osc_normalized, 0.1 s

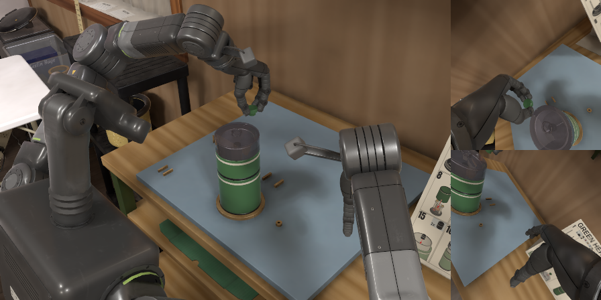R 449 -279 187, 0 0 -100, 88 47 0, 96, tips 15 -12 123, 24 106 124, 6 106 126, -10 40 66, -21 39 60. L 494 10 251, 1 0 -100, -100 1 -1, 16, tips 15 -30 124, 24 -60 126, 6 -62 125, -10 -43 56, -22 -42 51. Base. Camera -84 -587 745, 52 62 -59, 74 -67 -6

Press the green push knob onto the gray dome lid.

[0.000, 0.000, 0.000, 0.000, 0.000, 0.000, -1.00, 0.000, 0.000, 0.000, 0.000, 0.000, 0.000, 0.000, 0.000, 0.000, 0.000, 0.000, 0.000, 0.000, 0.000, 0.000, -0.085, -0.016, 0.013, 0.000, 0.000, 0.000, 0.98, 0.000, 0.000, 0.000, 0.000, 0.000, 0.000, 0.000, 0.000, 0.000, 0.000, 0.000, 0.000, 0.000, 0.000, 0.000, 0.000, 0.000, 0.000]
